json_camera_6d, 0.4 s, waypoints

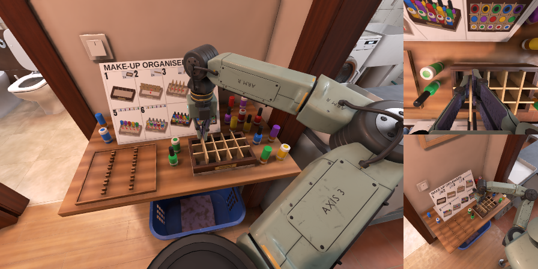R 0 -2 565, 0 72 70, 98 -13 13, 4. Base. Camera 476, 0 -72 -70
{"arm": {"position": [0.000, -0.002, 0.565], "rotation": [-0.186, -0.685, 0.705, 0.983, -0.130, 0.133], "gripper": 0.004}, "base": [0.000, 0.000, 0.000]}

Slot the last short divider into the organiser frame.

{"arm": {"position": [0.000, 0.011, 0.577], "rotation": [-0.186, -0.685, 0.704, 0.983, -0.130, 0.134], "gripper": 0.000}, "base": [0.000, 0.000, 0.000]}
